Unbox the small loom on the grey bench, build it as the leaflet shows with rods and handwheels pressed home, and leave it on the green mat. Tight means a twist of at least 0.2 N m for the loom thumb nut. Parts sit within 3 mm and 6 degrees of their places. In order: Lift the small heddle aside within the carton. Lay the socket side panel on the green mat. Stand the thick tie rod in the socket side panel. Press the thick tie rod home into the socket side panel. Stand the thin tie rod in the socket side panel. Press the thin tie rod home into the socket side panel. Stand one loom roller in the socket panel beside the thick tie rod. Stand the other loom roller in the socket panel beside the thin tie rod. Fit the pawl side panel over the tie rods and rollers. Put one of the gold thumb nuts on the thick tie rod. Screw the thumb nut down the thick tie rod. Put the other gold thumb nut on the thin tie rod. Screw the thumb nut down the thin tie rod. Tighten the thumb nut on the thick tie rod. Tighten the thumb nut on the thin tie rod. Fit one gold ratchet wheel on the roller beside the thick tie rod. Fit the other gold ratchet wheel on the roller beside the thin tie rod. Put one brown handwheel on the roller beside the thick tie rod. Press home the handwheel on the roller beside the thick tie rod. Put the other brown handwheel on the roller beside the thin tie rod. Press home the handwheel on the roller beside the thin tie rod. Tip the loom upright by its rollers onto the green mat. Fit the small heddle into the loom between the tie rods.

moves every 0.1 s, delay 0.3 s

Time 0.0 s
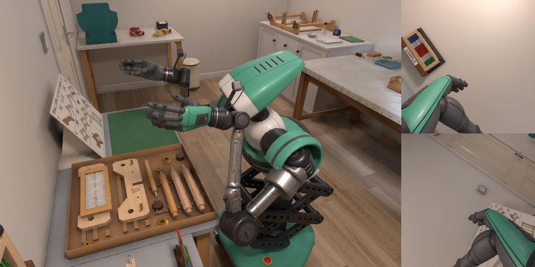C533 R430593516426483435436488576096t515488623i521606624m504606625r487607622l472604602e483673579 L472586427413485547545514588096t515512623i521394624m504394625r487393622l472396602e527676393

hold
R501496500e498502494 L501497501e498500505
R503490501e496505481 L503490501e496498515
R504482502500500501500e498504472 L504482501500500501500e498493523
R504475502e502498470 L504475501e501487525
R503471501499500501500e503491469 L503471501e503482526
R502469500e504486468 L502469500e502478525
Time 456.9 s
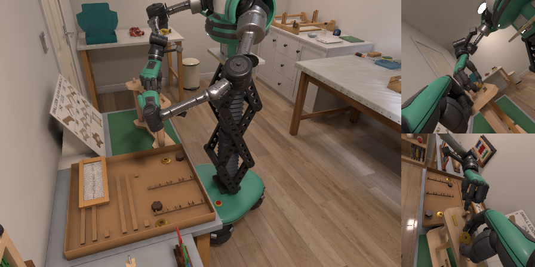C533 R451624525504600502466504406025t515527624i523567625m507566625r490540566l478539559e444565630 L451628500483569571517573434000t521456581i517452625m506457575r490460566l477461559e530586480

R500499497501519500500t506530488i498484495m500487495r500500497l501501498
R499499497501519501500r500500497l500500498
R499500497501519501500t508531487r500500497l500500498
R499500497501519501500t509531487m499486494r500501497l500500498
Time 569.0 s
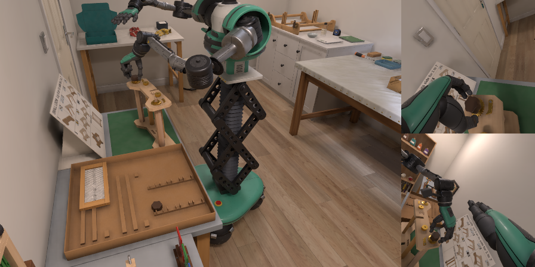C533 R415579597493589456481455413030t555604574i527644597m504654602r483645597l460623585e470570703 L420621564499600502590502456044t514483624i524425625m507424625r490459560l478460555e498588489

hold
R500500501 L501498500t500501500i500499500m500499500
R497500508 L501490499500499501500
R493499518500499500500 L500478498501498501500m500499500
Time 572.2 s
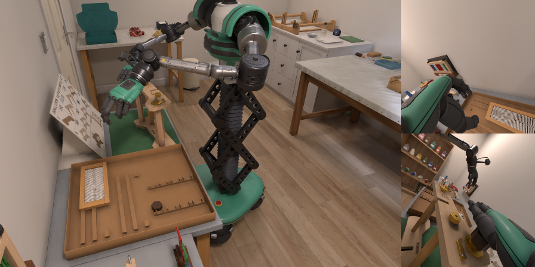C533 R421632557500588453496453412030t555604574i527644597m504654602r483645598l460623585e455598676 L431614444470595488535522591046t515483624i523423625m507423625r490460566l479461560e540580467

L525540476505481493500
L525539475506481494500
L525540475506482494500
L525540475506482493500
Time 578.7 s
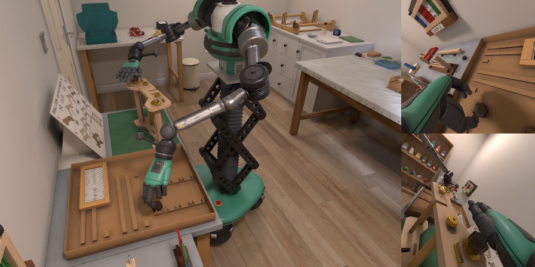C533 R420630557499588453496453412030t555604574i527644597m504654601r483645598l460624585e455598676 L461669417500600500539500592046t515483624i523423625m507423625r490460566l479461560e545589469

L501502501501520501500
L501501501500520500500
L501501501500520500500
L501501501500520500500
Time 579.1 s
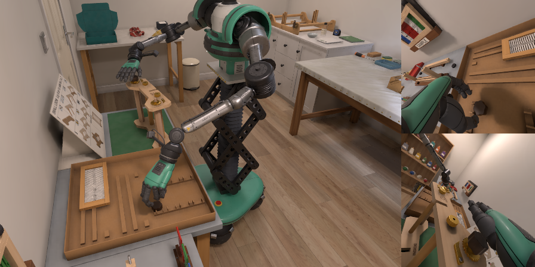C533 R420630557499588453496453412030t555604574i527644597m504654601r483645598l460624585e455598676 L461670418500600500564500577046t515483624i523423625m507423625r490460566l479461560e548587468

L501501501500520500500
L501501501500519500500
L501501501500517500500
L500501501500514501500
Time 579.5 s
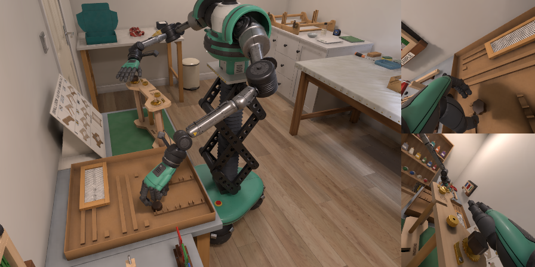C533 R420630557499588453496453412030t555604574i527644597m504654601r483645598l460624585e455598676 L462671418500600500583500556046t515483624i523423625m507423625r490460566l479461560e549586468

L500501501500510501500
hold
L500500501500502500500
hold
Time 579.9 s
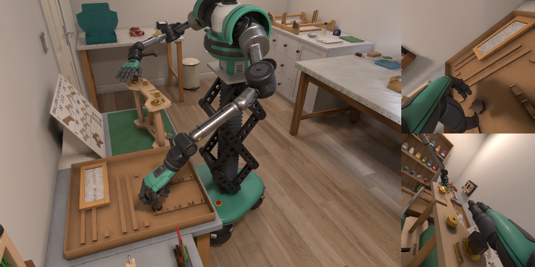C533 R420630557499588453496453412030t555604574i527644597m504654601r483645598l460624585e455598676 L462671419500600500592500539046t515483624i523423625m507423625r490460566l479461560e548588468

hold
L498508498500500499500
L497516496e486509503
L497521496
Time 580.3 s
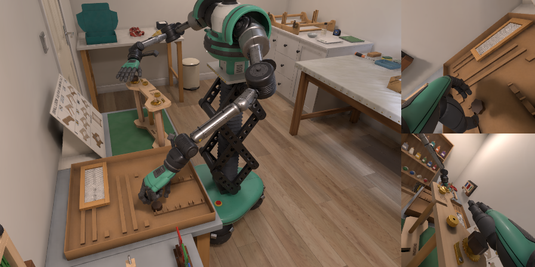C533 R420630557499588453496453412030t555604574i527644597m504654601r483645598l460624585e455598676 L462671419500600500593500537046t515483624i523423625m507423625r490460566l479461560e548588469

L499519497499499500500
L500516500
L501511500
L500505500
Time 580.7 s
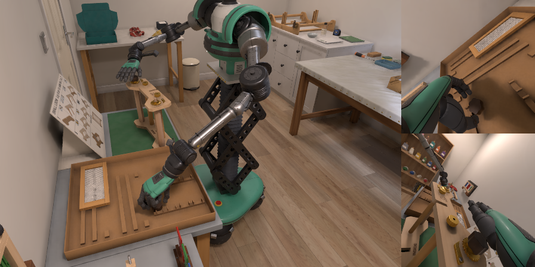C533 R420630557499588453496453412030t555604574i527644597m504654601r483645598l460624585e455598676 L461679418500600500593500538046t515483624i523423625m507423625r490460566l479461560e543592470

L500502500
hold
hold
L500498501500501500500
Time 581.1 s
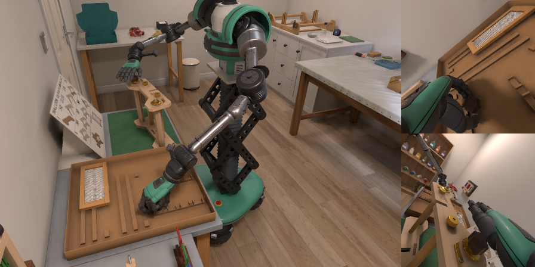C533 R420630557499588453496453412030t555604574i527644597m504654601r483645598l460624585e455598676 L461682418500600500592500538046t515483624i523423625m507423625r490460566l479461560e542594471

Lt500497500i500502500m500503500
L500498500t500495500i500505500m500505500
L500499500499500500500t500495500m500505500
Lt500495500i500505500m500505500
Lt500496500i500504500m500505500
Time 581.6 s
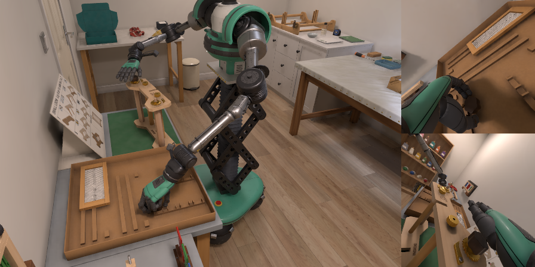C533 R420630557499588453496453412030t555604574i527644597m504654601r483645598l460624585e455598676 L461681418500600500593500537041t515481624i523425625m507426625r490460566l479461560e542594471

Lt500496500i500505500m500505500
Lt500501500i500499500m500505500
Li500499500m500505500
Lt500496499i500502499m500501499
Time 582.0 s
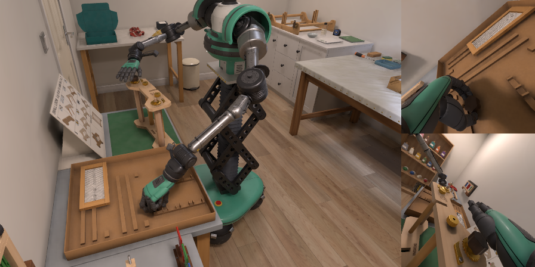C533 R420630557499588453496453412030t555604574i527644597m504654601r483645598l460624585e455598676 L461681418500600499593500537032t515477625i523429626m507432625r490460566l479461560e542594471

Lt501489498i500506499m500502499r500500498l500500499
Lt501488498r500500497l501500497
Lt501491499
Lt501491498i499505499m499504498r500500497l501499497
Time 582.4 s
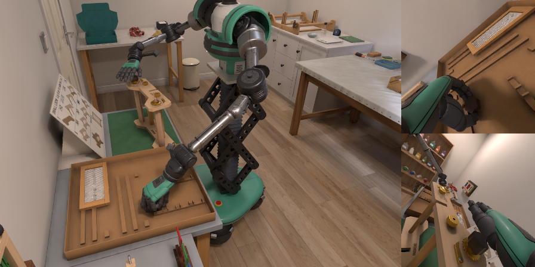C533 R420630557499588453496453412030t555604574i527644597m504654601r483645598l460624585e455598676 L461681418500600499593500537031t515477624i524430625m507433625r490460566l479461559e542594471

Lt501489498i499506499m499505498r500500497
Ll500500498
R500497500 L500498500r500500497l500500498
R500488500 L500490500i499507499l500500498
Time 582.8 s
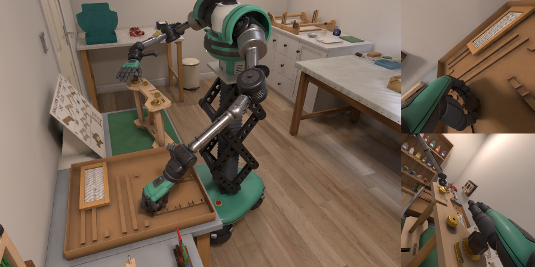C533 R420630557499588453496453412030t555604574i527644597m504654601r483645598l460624585e455598676 L461681418500600499593500537030t515476624i524430625m506434625r491460562l479460556e542594471

R501475499500501500500 L500480501500501500500t501488498r499499497l500499498
R506462495500502500500e492481502 L500466502500503500500t501488497l500499498
R511454490500504500500 L500457506501506500500
R515449486500505500500 L499454517501511500500t501487497i499508498m500505498r500499499l500499499
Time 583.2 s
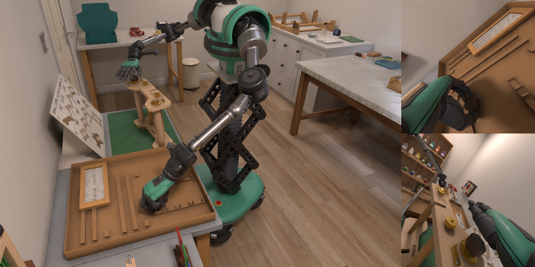C533 R420625557498588453495453412030t555604574i527644597m504654601r483645598l460624585e454596677 L461678418500600499593500537029t515476624i523430626m506434625r490460559l479460553e544591470

R516448484501505500500 L498459531501516499500t501486497m500506498l500499499
R516446483501505500500 L496464540501519499500i499509498r500499499
R516447483500506499500 L495468544501520499500r500499499
R515450484500506499500 L495471546502520499500r500499499
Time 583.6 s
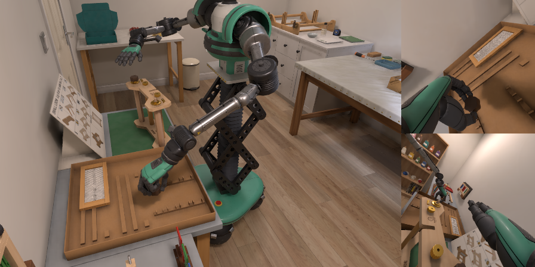C533 R425606552496589454490454412030t555604574i527644597m504654601r483645598l460624585e450587675 L460660424501600499597500524029t515476624i523430626m506434625r490459557l478459552e552581467

R514455485500505500500 L495471546502520500500
R511464488500503500500 L495471546502520500500
R508474492500502500500e493486489 L495471546501520499500
R504487496 L495471547501521499500
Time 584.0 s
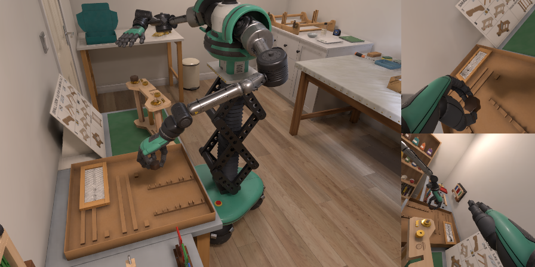C533 R431586545493589455483455413030t555604574i527644597m504654601r483645598l460624585e444581668 L458648442501600500600499496029t514476624i523430626m506434625r490458556l478458551e557575466

L495471547502520499500
R500499501 L495470547502518500500
L495469547501514500500
L495469548501509500500
